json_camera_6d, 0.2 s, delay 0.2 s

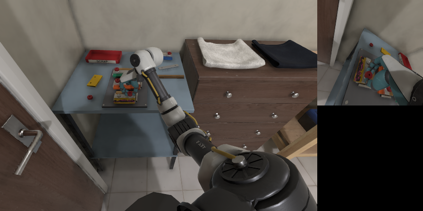R -137 -61 728, -3 67 74, -98 -17 11, 18, tips 15 31 124, 24 64 125, 6 63 125, -10 42 56, -22 42 51. Base. Head -39 44. Camera 556, 4 -68 -73
{"arm": {"position": [-0.137, -0.061, 0.728], "rotation": [-0.201, 0.721, -0.663, -0.979, -0.167, 0.114], "gripper": 0.018, "thumb": [0.015, 0.031, 0.124], "index": [0.024, 0.064, 0.125], "middle": [0.006, 0.063, 0.125], "ring": [-0.010, 0.042, 0.056], "little": [-0.022, 0.042, 0.051]}, "base": [0.000, 0.000, 0.000], "head": [-0.688, 0.771]}

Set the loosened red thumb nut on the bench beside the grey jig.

{"arm": {"position": [-0.137, -0.067, 0.721], "rotation": [0.034, 0.734, -0.678, -0.999, -0.001, -0.051], "gripper": 0.003, "thumb": [0.017, 0.048, 0.118], "index": [0.023, 0.056, 0.122], "middle": [0.006, 0.057, 0.122], "ring": [-0.011, 0.042, 0.057], "little": [-0.021, 0.041, 0.052]}, "base": [0.000, 0.000, 0.000], "head": [-0.686, 0.772]}
